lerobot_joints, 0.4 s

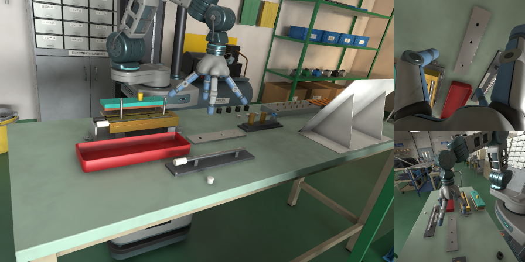R joints 68 -94 19 95 0 66 51, 478 20 129, 0 0 -100, 91 -42 0, 125, tips 0 -71 158, 124 0 138, 0 73 158, -124 0 138. Torso joints 526. Base. Camera 1212 -486 404, -77 50 -40, 49 86 14
{"j1.pos": 67.8, "j2.pos": -93.9, "j3.pos": 18.6, "j4.pos": 95.5, "j5.pos": -0.1, "j6.pos": 65.6, "j7.pos": 50.9, "grip.pos": 78, "thumb_x.pos": 0.0, "thumb_y.pos": -71.5, "thumb_z.pos": 157.6, "index_x.pos": 124.0, "index_y.pos": 0.0, "index_z.pos": 138.2, "middle_x.pos": 0.0, "middle_y.pos": 72.8, "middle_z.pos": 157.8, "ring_x.pos": -123.8, "ring_y.pos": 0.0, "ring_z.pos": 138.4, "t1.pos": 526.1, "forward.pos": 0.0, "left.pos": 0.0, "turn_left.pos": 0.0}

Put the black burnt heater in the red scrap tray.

{"j1.pos": 73.1, "j2.pos": -92.7, "j3.pos": 12.1, "j4.pos": 99.6, "j5.pos": -0.2, "j6.pos": 67.9, "j7.pos": 28.1, "grip.pos": 57, "thumb_x.pos": 0.0, "thumb_y.pos": -51.9, "thumb_z.pos": 157.6, "index_x.pos": 124.0, "index_y.pos": 0.0, "index_z.pos": 138.4, "middle_x.pos": 0.0, "middle_y.pos": 55.7, "middle_z.pos": 157.8, "ring_x.pos": -123.5, "ring_y.pos": 0.0, "ring_z.pos": 138.1, "t1.pos": 526.1, "forward.pos": 0.0, "left.pos": 0.0, "turn_left.pos": 0.0}
